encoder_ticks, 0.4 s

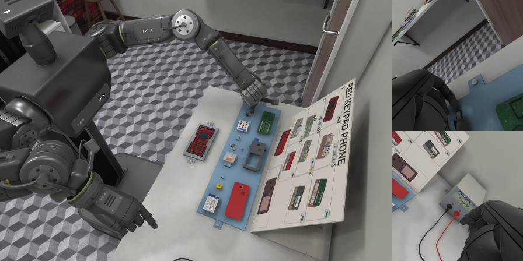R joints -13 122 26 120 95 -56 49, 474 -287 239, 0 0 -100, 100 0 0, 61, tips 13 -11 103, 13 89 104, 5 37 63, -9 34 56, -18 33 50. L joints 105 18 -147 62 103 -81 136, 599 311 3, -1 0 -100, 20 -98 0, 9, tips 14 -24 91, 15 -55 91, 5 -37 62, -9 -34 55, -18 -33 50. Torso joints 611. Camera 702 -399 760, -28 55 -78, 93 37 -7
1904,3435,2346,3414,3131,1407,2604,61,13,-11,103,13,89,104,5,37,63,-9,34,56,-18,33,50,3244,2254,381,2754,3225,1127,3593,9,14,-24,91,15,-55,91,5,-37,62,-9,-34,55,-18,-33,50,611

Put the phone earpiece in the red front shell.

1903,3435,2346,3414,3131,1407,2604,61,13,-10,103,12,89,104,5,36,63,-9,34,56,-17,33,50,3243,2253,381,2753,3226,1128,3593,3,14,-27,90,15,-49,91,5,-36,63,-9,-34,55,-18,-33,50,611
